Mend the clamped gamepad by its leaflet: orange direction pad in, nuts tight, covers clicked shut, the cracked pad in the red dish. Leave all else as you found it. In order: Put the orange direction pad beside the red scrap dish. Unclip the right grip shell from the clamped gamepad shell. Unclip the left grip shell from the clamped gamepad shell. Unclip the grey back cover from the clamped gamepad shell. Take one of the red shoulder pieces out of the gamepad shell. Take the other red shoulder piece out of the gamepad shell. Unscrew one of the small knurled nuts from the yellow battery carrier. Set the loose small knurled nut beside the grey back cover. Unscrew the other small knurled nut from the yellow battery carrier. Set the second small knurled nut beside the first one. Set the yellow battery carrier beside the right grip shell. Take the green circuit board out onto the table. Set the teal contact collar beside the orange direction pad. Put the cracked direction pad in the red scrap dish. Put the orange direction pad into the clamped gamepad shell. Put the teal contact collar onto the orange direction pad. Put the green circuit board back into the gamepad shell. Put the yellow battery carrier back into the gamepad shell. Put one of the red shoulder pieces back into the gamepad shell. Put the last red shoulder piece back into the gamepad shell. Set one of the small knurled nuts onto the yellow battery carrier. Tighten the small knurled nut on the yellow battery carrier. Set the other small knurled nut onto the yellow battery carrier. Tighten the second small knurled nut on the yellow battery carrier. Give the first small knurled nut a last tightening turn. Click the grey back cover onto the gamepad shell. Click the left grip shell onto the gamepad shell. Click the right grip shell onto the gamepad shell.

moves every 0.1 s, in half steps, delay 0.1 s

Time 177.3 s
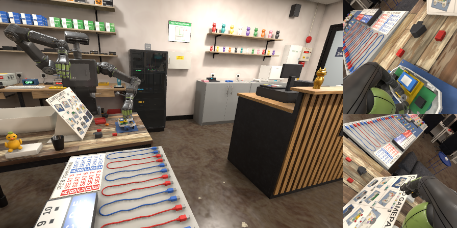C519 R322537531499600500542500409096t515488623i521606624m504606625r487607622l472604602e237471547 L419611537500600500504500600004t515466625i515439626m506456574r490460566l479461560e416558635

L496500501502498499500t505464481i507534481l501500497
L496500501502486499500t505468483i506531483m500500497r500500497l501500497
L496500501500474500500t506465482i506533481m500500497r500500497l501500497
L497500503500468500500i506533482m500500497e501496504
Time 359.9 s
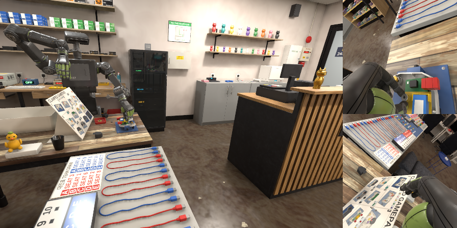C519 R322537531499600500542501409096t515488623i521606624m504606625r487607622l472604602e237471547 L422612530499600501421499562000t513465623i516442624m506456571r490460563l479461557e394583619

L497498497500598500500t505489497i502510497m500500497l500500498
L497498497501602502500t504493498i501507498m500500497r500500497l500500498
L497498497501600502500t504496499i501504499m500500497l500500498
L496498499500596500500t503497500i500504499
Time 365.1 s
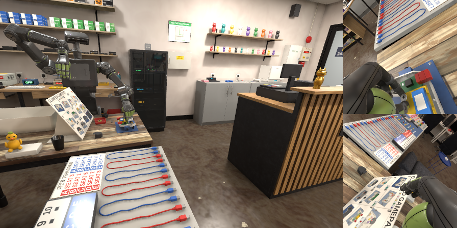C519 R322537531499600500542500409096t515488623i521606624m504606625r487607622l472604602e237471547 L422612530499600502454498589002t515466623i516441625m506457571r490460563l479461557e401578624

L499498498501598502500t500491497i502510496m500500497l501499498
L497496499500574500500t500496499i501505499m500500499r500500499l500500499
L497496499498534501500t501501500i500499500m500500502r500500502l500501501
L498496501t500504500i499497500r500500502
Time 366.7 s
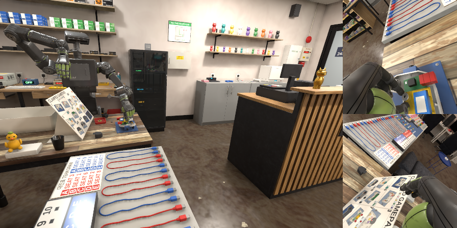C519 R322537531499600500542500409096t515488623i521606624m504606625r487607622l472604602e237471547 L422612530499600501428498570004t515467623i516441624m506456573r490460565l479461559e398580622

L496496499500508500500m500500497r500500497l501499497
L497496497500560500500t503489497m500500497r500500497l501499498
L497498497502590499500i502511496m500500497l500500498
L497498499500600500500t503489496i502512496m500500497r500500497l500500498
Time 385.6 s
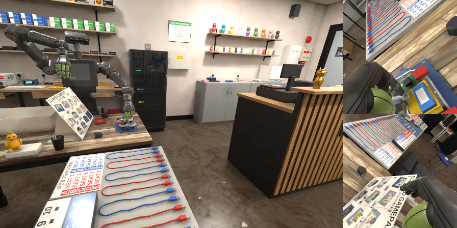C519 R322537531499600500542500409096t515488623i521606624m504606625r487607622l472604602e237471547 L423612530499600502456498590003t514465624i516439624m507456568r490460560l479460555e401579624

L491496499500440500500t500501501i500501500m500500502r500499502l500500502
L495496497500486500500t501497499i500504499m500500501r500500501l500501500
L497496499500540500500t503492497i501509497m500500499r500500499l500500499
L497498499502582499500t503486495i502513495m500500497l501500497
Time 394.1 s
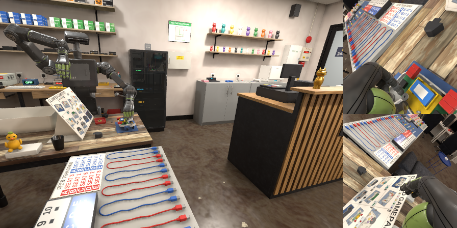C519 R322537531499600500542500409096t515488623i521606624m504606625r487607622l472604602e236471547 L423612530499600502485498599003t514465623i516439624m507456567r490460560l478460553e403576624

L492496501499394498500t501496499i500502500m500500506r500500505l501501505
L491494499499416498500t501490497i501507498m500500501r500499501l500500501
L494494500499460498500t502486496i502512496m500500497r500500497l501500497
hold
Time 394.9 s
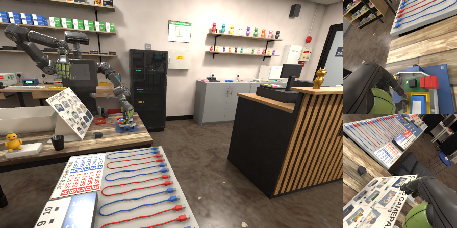C519 R322537531499600500542500409096t515488623i521606624m504606625r487607622l472604602e237471547 L421612530498600501422498562000t514463623i516440624m507457568r491460560l479460554e394582619

L499496498499522498500m500500497l500499498
L499496498500562500500
L499498498500592500500t503487496m500499498r500499499l500499499
L499498498500602500500
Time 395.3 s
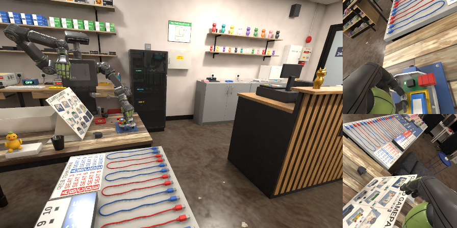C519 R322537531499600500542500409096t515488623i521606624m504606625r487607622l472604602e237471547 L422612530499600502436498577001t515464623i516440624m507457564r490459557l479459552e397581621

L499498498500602500500e527468499
L499498496501600502500t498489497i501507498r500499499l500499499
L496496495499580503500t500495498i501504499
L495496497498542501500t500501500i500499500r500501500l500500501
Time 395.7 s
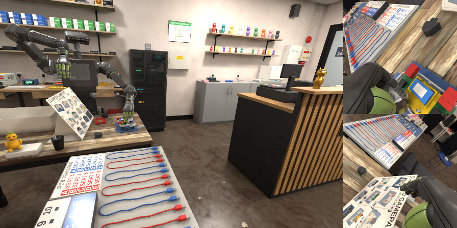C519 R322537531499600500542500409096t515488623i521606624m504606625r487607622l472604602e237471547 L423612529500600502506498600000t517463623i516441624m507456563r490458556l478459551e403574622

L492498501500512500500t502504500i500496500r500501501l500501501
L492496503
Lt502502500
Li500501500
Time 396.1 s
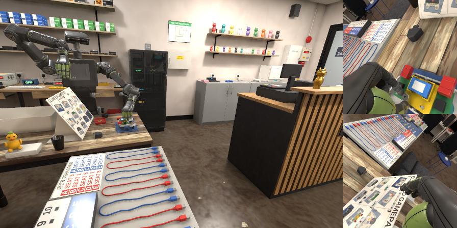C519 R322537531499600500542500409096t515488623i521606624m504606625r487607622l472604602e237471547 L422612529500600501524499597004t515466623i516439624m507456563r490459557l478459552e404572620

hold
hold
L501498504500466500500t499503501i499497502m499501511r500501509l501502508
L502498506500430500500t499498500i500499501
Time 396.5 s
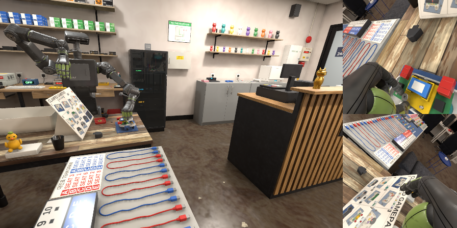C519 R322537531499600500542500409096t515488623i521606624m504606625r487607622l472604602e237471547 L422612529500600501521499598005t517467624i516439624m507456563r490459557l478459552e404572620

L500498506499418498500t499494499i500504499m500500505r500500504l501501504
L497496505497418499500t499500500i499500500m500499503r500500502l500500502
L490498501498416501500t499503501i499499501
L487498498500422500500t500500501i500501501r500500502
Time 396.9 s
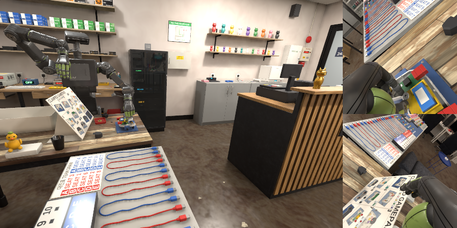C519 R322537531499600500542500409096t515488623i521606624m504606625r487607622l472604602e237471547 L423612530499600501462499592003t515465624i516439625m506456572r490460564l479461559e402577625

L490496497499452498500i500504500
L496498499500486500500t501491498i501509498
L498498501500516500500t503476491i504522491m500500497r500500498l501499498
L498498501500534500500t505465482i507533482r500500497
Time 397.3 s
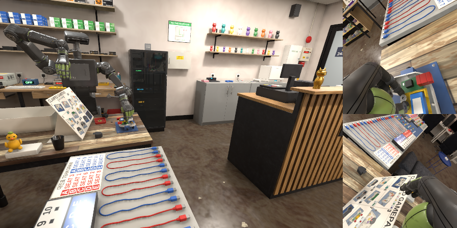C519 R322537531499600500542501409096t515488623i521606624m504606625r487607622l472604602e237471547 L421612529499600501438499579002t515465624i516440625m506456574r490460566l478461559e398581622

L498498501500544500500t504470486i506528486m500500497l501500497
L498498501500546500500t503472487i505527487m500500497r500500497l500500498
L497498499500546500500t501473488i505526488m500500497r500500497l500500498
L497498499500544500500t500480492i504519492m500500498r500500498
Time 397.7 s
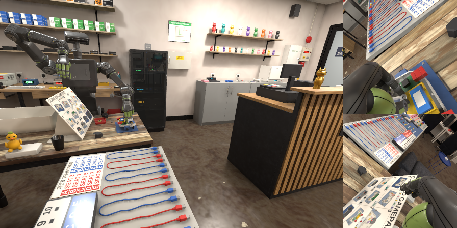C519 R322537531499600500542500409096t515488623i521606624m504606625r487607622l472604602e237471547 L422612530500600501466499594000t518464624i516441625m506456570r490460562l479460556e401578625

L497498499500526500500t499493498i501507498m500500501r500500501l501500500
L498498501500504500500t499501500i499499500m500500502l500500501
L499496503500472500500t499502500i498497500
L504496505500446500500t499499500i499500500r500500501l500500501
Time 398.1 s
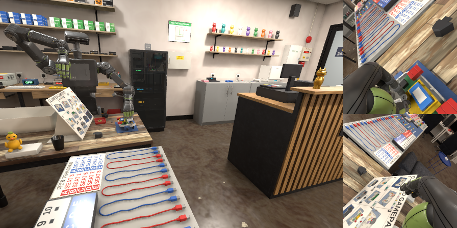C519 R322537531499600500542500409096t515488623i521606624m504606625r487607622l472604602e237471547 L422612529500600501478499598003t518466624i516440625m506456570r490460562l479460556e403576625

L501498502500434500500t499501500i500499500
L493498498500436500500t497499500i500502500m500501504r500500504l500501503
L491496499499460498500t499485495i502514495m500501502r500500502l500500502
L494498500499490498500t502471488i505527488m500500499r499499499l500500499
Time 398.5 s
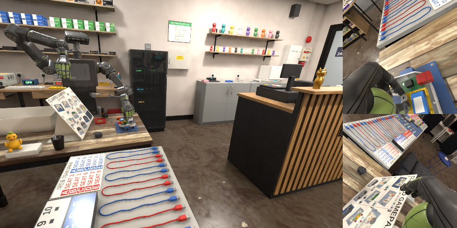C519 R322537531499600500542500409096t515488623i521606624m504606625r487607622l472604602e237471547 L421612529499600501438498578004t515467625i516440625m507457573r491460565l479461558e399580623

L498498501500518500500t504468485i506530485m500500497r500500497
L498496501500536500500t504475489i505524489m500500497r500500497
L497496499500544500500t504477491i504522490m500500497r500500497l501499498
L496498499500546500500t502486495i503514495m500500497r500500497l501499498
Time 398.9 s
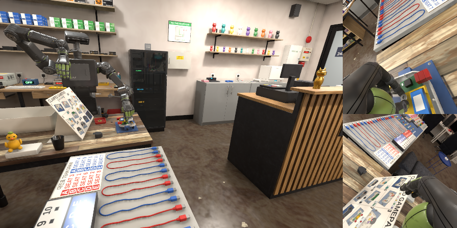C519 R322537531499600500542500409096t515488623i521606624m504606625r487607622l472604602e237471547 L422612530499600501451499587000t516464624i516441625m507456570r490460562l479461556e399579624

L498498501500546500500t501487496i502512496m500500497l501499498
L497498499500542500500t499491497i500509497r500500498
L497498499500526500500t499497499i500503499m500500501r500500501l500500501
L498498501t499500500i501499500
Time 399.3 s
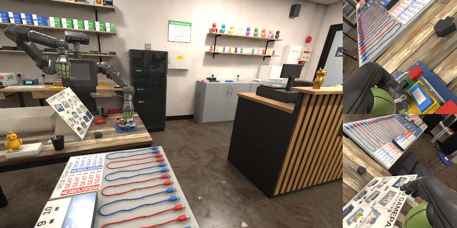C519 R322537531499600500542500409096t515488623i521606624m504606625r487607622l472604602e237471547 L422612529499600501480499598002t518465624i516441625m507456567r490460560l479460554e403576625

L498498501500500500500t499502500i501497500
Lt499503500i500496500
Li500497500
L499498503i500499500
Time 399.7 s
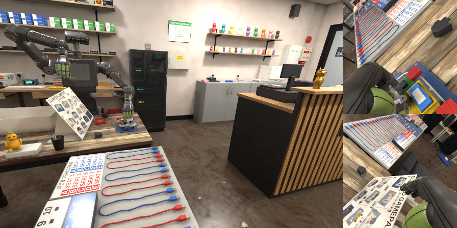C519 R322537531499600500542500409096t515488623i521606624m504606625r487607622l472604602e237471547 L421612529499600501481499598006t517468624i517438625m507456569r490460561l479460555e403576625

L499498503500494500500t499502499
L502498506500460500500i500499500
L504496507500424500500t498501500i498498500m500500506r500500505l500501504
L499496504499406498500t499495499i499503499m500500505r500500504l500501503
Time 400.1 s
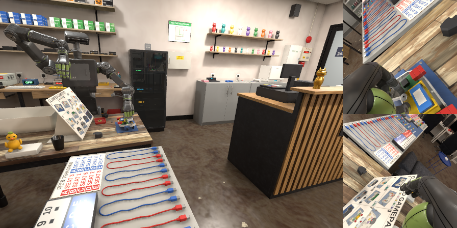C519 R322537531499600500542501409096t515488623i521606624m504606625r487607622l472604602e237471547 L422612530499600502462498593008t516469623i517438625m507456569r490460561l479460556e402577625

L494494500499408498500t500490498i500508498m499500500r500499500l500501500
L493496498499442498500t501486496i502513496m500500497r500500497l501500497
L495496497499488498500t500503501i500498501m500500501r500500502l500500501
L497496499500540500500t501498500i500502500m500500502r500500502l500500502
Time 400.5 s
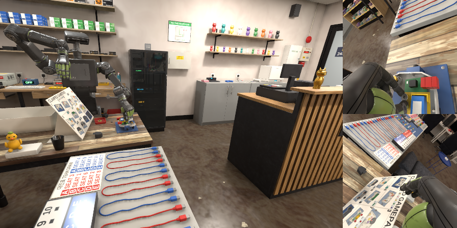C519 R322537531499600500542500409096t515488623i521606624m504606625r487607622l472604602e237471547 L422612530499600501422498562000t514465623i516442624m506456571r491459562l479461556e395581619

L497496499502582499500t502492498i501507498m500500498r499499499l500499499
L499498498502600499500t503488496i502512496r500500497
L499498498500602500500t501487496i502513495r500500497
L497498499500598500500t500490497i502511496m500500497r500500497l501499498
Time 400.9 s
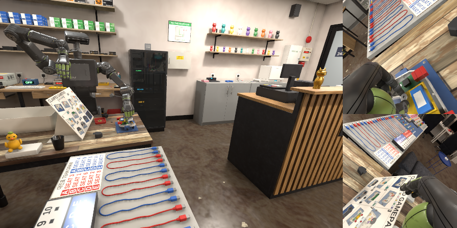C519 R322537531499600500542500409096t515488623i521606624m504606625r487607622l472604602e237471547 L422612530500600502469498595001t517465623i516441624m507456570r490459562l479460556e401578624

L497498497501594502500t498493498i501507498l500500498
L495496497499564503500t500498499i500503499m500500499r500500499l500500499
L494496500498522501500t501502500i500499500m500500502r500500502l500501501
L494496502500472500500t501503500i499496500e493516511
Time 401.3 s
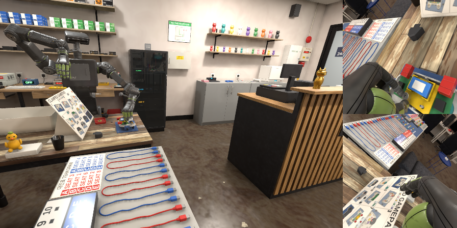C519 R322537531499600500542501409096t515488623i521606624m504606625r487607622l472604602e237471547 L423612529500600501523499597000t516464623i516442624m507456568r490459560l479460554e405571621

L497496505500428500500i500497500e485534524
L500498506500406500500
L498498507500402500500t499502501i499497501m500500503r500500503l500500503
L495496504499400498500t498500501i499498501m499500504r500501504l500501504
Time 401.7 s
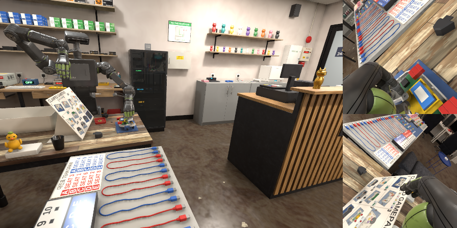C519 R322537531499600500542500409096t515488623i521606624m504606625r487607622l472604602e237471547 L423612530499600502472498596005t517467623i516439624m507456570r490459562l479460556e403576625

L492496501499398498500t499495499i501504499m500500502r500500502l500500502
L491496499499424498500t499500500i500501500m500500502r500500502l500500502
L494496500499466498500t500495499i501505499m500500501r500500499l501500500
L496496499499518498500t502490498i501508498m500500497r500500497l501500498
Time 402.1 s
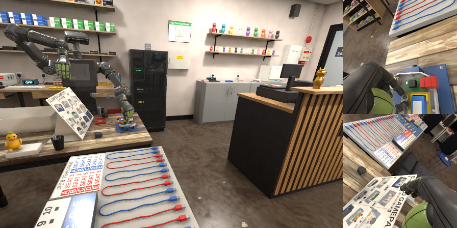C519 R322537531499600500542501409096t515488623i521606624m504606625r487607622l472604602e237471547 L422612530499600501422498563004t514467624i516439624m507456573r490460566l478461559e395582619

L498498501502568499500t502486496i502512496
L500498500502594499500t502490497i501509497r500500497l501500497
L499498498500600500500t500492498i501508498m500500497r500500497l501500498
L497498497501600502500m500500497l500500498
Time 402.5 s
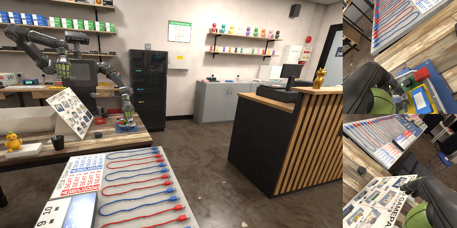C519 R322537532499600500542500409096t515488623i521606624m504606625r487607622l472604602e237471547 L422612530500600502462498592001t517464624i516440624m507456570r490460562l479461556e400579624

L497498497501598502500t497496499i501505499m500500497r500500497l500500498
L499498498500578500500t498497499i500503499m500500499r500500499l500500499
L497498499498540501500t502500500i500500499m500500502r500500501l500500501
L496498501500492500500t502502500i500497500
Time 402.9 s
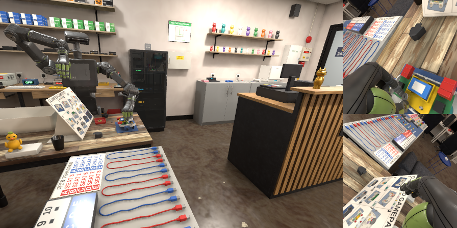C519 R322537531499600500542501409096t515488623i521606624m504606625r487607622l472604602e237471547 L423612529500600501522499597001t516465624i516441624m507456567r491460560l479461554e405571621

L499496504500444500500t502503500i500496500e488530521
L501496508499412498500t501502500
L498496507497400499500i500499500
L497496503497398499500t497500500i499498501m499500505r499500505l500500504
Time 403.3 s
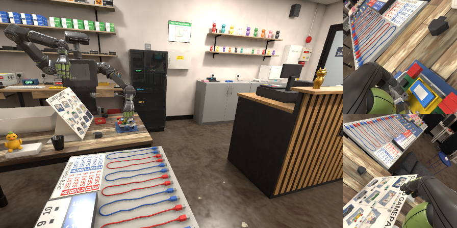C519 R322537531499600500542500409096t515488623i521606624m504606625r487607622l472604602e237471547 L423612530500600502478498598006t518468624i516438624m507456569r491460561l479461555e403576624

L494498500500396500500t498494499i500503500m500500504r499500504l500500503
L491496499499412498500t498499500i500502501m500500504r500500504l500500503
L494494500499454498500i499500500
L496496499499504498500t501495499i500503499m500500499r500499500
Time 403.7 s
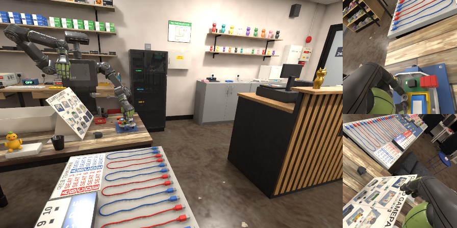C519 R322537531499600500542501409096t515488623i521606624m504606625r487607622l472604602e237471547 L421612530499600501423498563004t514466624i516439625m507456574r490460565l478461559e395582620

L500498500502554499500t502490497i501508497m500500497r500500497l501500497
L500498500502588499500t502488496i502509497
L500498500500600500500t501492498i501507498m500500497r500500497
L499498498500602500500t499491497i501508497m500500497r500500497l501500498
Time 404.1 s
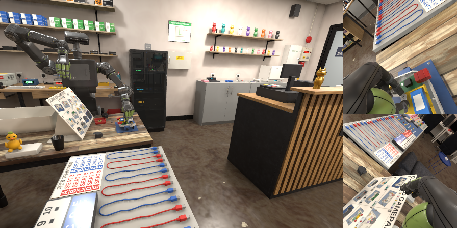C519 R322537531499600500542500409096t515488623i521606624m504606625r487607622l472604602e237471547 L422612530499600502457498590002t516464624i516440624m507456571r490460563l479461557e399580623

L499498496500598500500t498490497i501510497m500500497r500500497l500500498
L499496498500586500500t498492498i501507498r500500498
L499496498499552503500t500498499i500502499m500500501r500500501l500500501
L497496499500508500500t502502500i500498500m500500502
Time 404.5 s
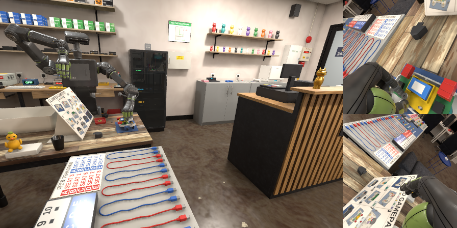C519 R322537531499600500542500409096t515488623i521606624m504606625r487607622l472604602e237471547 L423612529500600501521499598000t516463624i516441624m507456568r490460560l479461555e405572622

L499496503500458500500t501503500i500496500e491520518
L500496506500420500500r500500501e481538525
L500498506497402499500i499499500
L497496505497396499500t498502500i500500501m499501504r500500504l500500504
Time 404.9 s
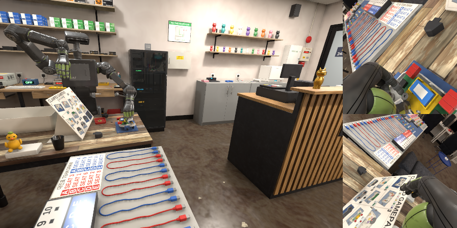C519 R322537531499600500542500409096t515488623i521606624m504606625r487607622l472604602e237471547 L423612530499600502484498599005t517467624i516438624m507456570r490460562l479461556e403576623

L494496502499396498500t498498499m499501503l500500503
L491496499499404498500t498500501i500501501m500500503l500500503
L491496499499440498500t500499500i500501500
L496496499499486498500t501494499i501506498m500500499r500499498l500500499
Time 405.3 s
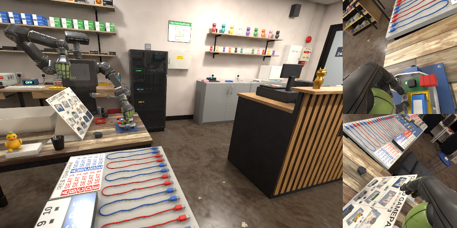C519 R322537531499600500542501409096t515488623i521606624m504606625r487607622l472604602e237471547 L421612530498600501424498565005t515467624i516438625m506457574r490460566l479461559e395582620

L501498502502538499500t502487496i502511496m500500497r500500497l501500497
L501498502502580499500t501488496
L500498500500598500500m500500497r500500497l501500497
L499498498500602500500t500489496i501511496m500500497r500500497
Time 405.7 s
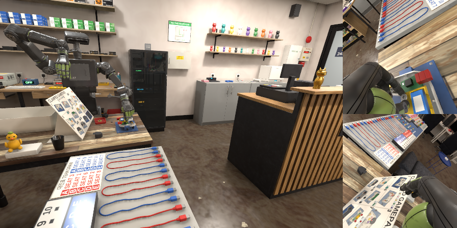C519 R322537531499600500542500409096t515488623i521606624m504606625r487607622l472604602e237471547 L422612530499600502452498587001t517464623i516440624m506456571r491460563l479461557e398581622

L499498498500602500500m500500497l500500498
L501496497500596500500t498491497i502510497r500500498l500500498
L501496497500562500500t498497499i501504499m500500501r500499500l501500500
Lt498501500i500499500m500500502r500500501l500500501
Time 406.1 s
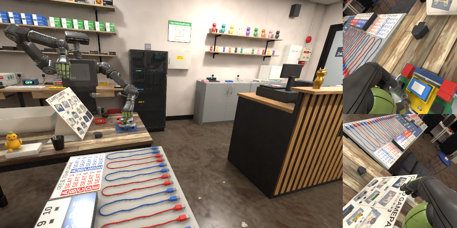C519 R322537531499600500542500409096t515488623i521606624m504606625r487607622l472604602e237471547 L423612529501600501519499598000t518464623i516441624m507456568r491460560l479461554e404573622

Lt500502500i500497500r500500502
L496496501
hold
hold
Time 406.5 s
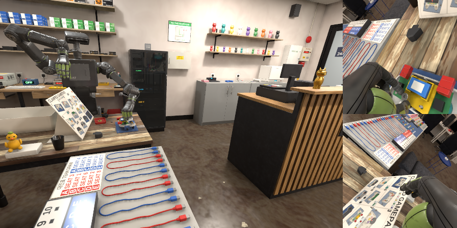C519 R322537531499600500542500409096t515488623i521606624m504606625r487607622l472604602e237471547 L422612529500600501524499597004t518466623i516438624m507456570r491460562l479461556e404572620

L501498502500466500500t498504501i499496501m500500504r499500504l500500504
L501496504498430501500t498502501i499497501
L500496506498416501500t498496499i500503499m500500502r499500502l500500502
L497498505498416501500t500487496i501510497m500500497r500499498l500500498e477530508
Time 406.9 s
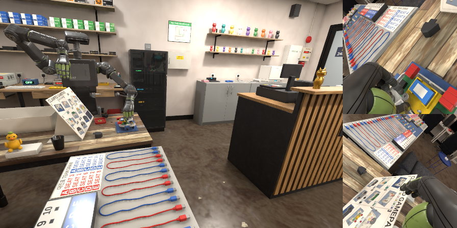C519 R322537531499600500542500409096t515488623i521606624m504606625r487607622l472604602e237471547 L423612529500600501491499600007t516468624i516436625m507456574r490460565l479461559e404574624

L492498501500416500500t502480493i503519493r500500497l501500497
L487498498500422500500t503477490i504522491m500500497r500500497
L486496496500452500500t506468482i506530483m500500497r500500497l501499498
L488496496500488500500t507470484i506528484m500500497r500500497l501500498
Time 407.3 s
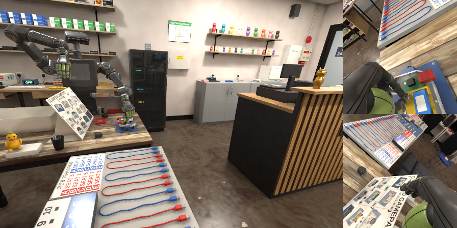C519 R322537531499600500542501409096t515488623i521606624m504606625r487607622l472604602e237471547 L423612530499600501438499578000t512456620i516445623m507456570r490460562l479461556e398580623

L487502498502518499500t506480490i505525486m500500497l500500498
L490504501503536501500m500500497r500499497l500500498
L490506501501546502500t505514507i498490504m499500507r500500506l500500505
L490506501501550502500t506500502i500505499m500500505r500500505l500500504
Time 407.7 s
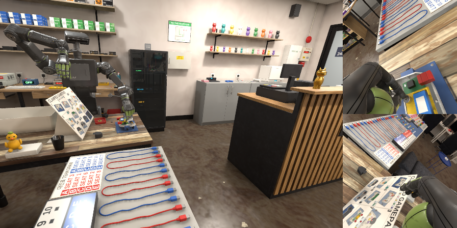C519 R322537531499600500542500409096t515488623i521606624m504606625r487607622l472604602e237471547 L423611529500600501449499586000t509449618i517448622m507456567r490460559l479460554e399579623

L490508501503550501500t506510505i498493502m500500507r500500506l500501505
L491510499503544501500t506502501i500501500m500500502r500500501l500500501
L492510501503528501500t505505502i499498501r500500501
L494510502503506503500t504508502i499493502
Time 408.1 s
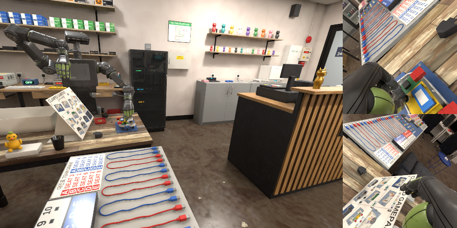C519 R322537531499600500542500409096t515488623i521606624m504606625r487607622l472604602e237471547 L422610529501600500479500598000t511457622i517447623m506457574r490460565l479461559e402576625

L497510505501474504500t503512502i498490502l500500501
L500510506501448502500i498489503
L497510505502436499500t502509501i498488503
L492508501502436499500t501498501i499495503
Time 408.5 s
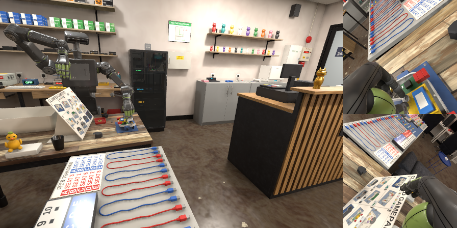C519 R322537531499600500542500409096t515488623i521606624m504606625r487607622l472604602e237471547 L422611530499600501456499590005t514468624i516440625m506457574r490460566l478461560e401578625

L490498497500460500500t501491498i501506498l501500499
L494498500500490500500t501489497i502509497m500500498r500500498l501500498
L499498503500518500500t501493498i501506498m500500501r499500500l501500500
L498496501500536500500t502479493i503520493m500500498r500500498l500500499
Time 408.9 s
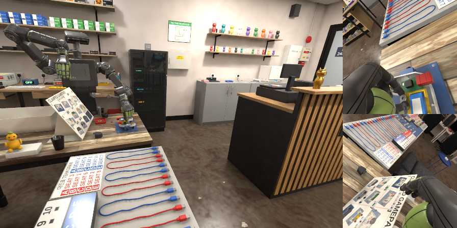C519 R322537531499600500542501409096t515488623i521606624m504606625r487607622l472604602e237471547 L421612529499600501438499579003t515466624i516440625m506456573r490460565l479461558e397581622

L498496501500544500500t504467485i506532484m500500497r500500497l500500497
L498498501500546500500t503473489i505526488l501500497
L498498501500546500500t501482493i503517493m500500497r500500497
L498496501500542500500t500488496i502512496l500500499
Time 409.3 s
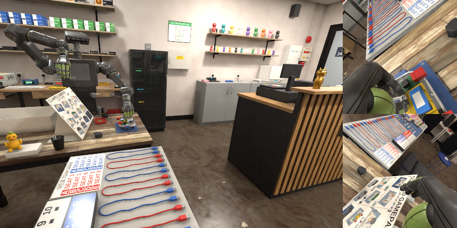C519 R322537531499600500542500409096t515488623i521606624m504606625r487607622l472604602e237471547 L421612529499600501467499594000t517464624i516442625m506456571r490460562l479461556e401578625

L498498501500526500500t499496499i501504499m500501500r500500501l499500500
Lt498501500i500499500m500500502l500500501
L496498501500500500500t498503500i500497500l500500501
hold
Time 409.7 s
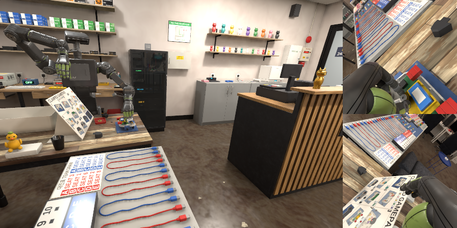C519 R322537531499600500542500409096t515488623i521606624m504606625r487607622l472604602e237471547 L422612529500600501482499598003t518466624i516440625m506457571r490460563l479461556e403576625

L498498501
Lt499502500
hold
hold
Lt499501500
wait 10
L501496504500460500500
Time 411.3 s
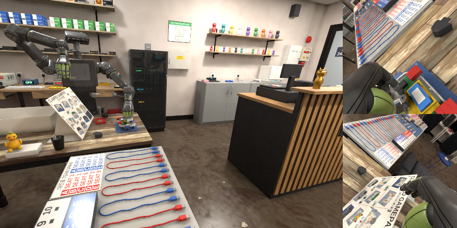C519 R322537531499600500542500409096t515488623i521606624m504606625r487607622l472604602e237471547 L421612529499600501481499598007t516469624i516438625m506456571r490460563l478461557e403576625

L506496506500420500500t498500500m500500503r500500503l501500503
L499496504500404500500t499495499i500504499m500500502r500499502l501500502
L494496500499408498500t500491498i501509498m500500498r500499499l500499499
L493496498499442498500t502487496i502513496r500500497l500500497
